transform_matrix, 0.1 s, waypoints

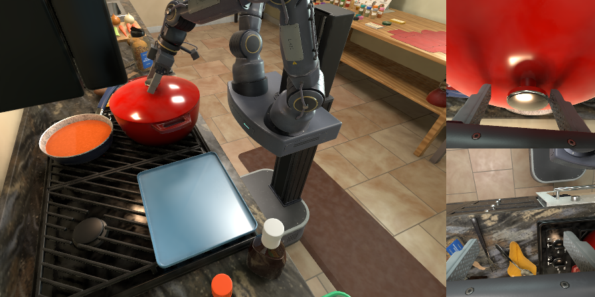R 267 -347 301, 0 0 -100, 0 100 0, 110. L 493 -32 175, 52 -9 -85, 18 98 0, 75. Base. Camera 574 743 575, -29 -67 -68, -92 40 0
right matrix: -1.000 0.001 -0.003 0.267 0.001 1.000 -0.001 -0.347 0.003 -0.001 -1.000 0.301; gripper: 0.110
left matrix: -0.835 0.177 0.521 0.493 0.151 0.984 -0.093 -0.032 -0.529 0.001 -0.849 0.175; gripper: 0.075
base: 0.000 0.000 0.000

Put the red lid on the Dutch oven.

right matrix: -1.000 0.001 -0.001 0.266 0.001 1.000 -0.001 -0.345 0.001 -0.001 -1.000 0.302
left matrix: -0.835 0.179 0.520 0.489 0.153 0.984 -0.093 -0.029 -0.528 0.002 -0.849 0.179
base: 0.000 0.000 0.001
